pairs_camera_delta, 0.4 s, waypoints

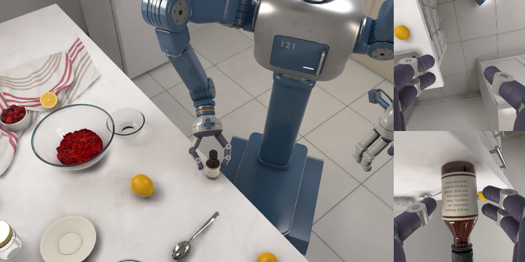R 47 99 1147, 13 98 -17, 99 -11 9, 54, tips 0 -36 145, 12 35 146, -12 35 146. L 387 53 800, 1 64 77, 92 -31 25, 58, tips 0 38 146, 12 -37 146, -12 -37 146. Camera 1887, 0 -65 -76

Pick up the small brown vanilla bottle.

R: position x=-1 y=-1 z=-1 grip=-15 thumb thumb_x=+0 thumb_y=+8 thumb_z=+0 index index_x=+0 index_y=-8 index_z=+0 middle middle_x=+0 middle_y=-8 middle_z=+0 | L: position x=+0 y=+0 z=+0 rotation rx=+0.0 ry=+24.2 rz=+29.3 grip=-1 thumb thumb_x=+0 thumb_y=+0 thumb_z=+0 index index_x=+0 index_y=+0 index_z=+0 middle middle_x=+0 middle_y=+0 middle_z=+0
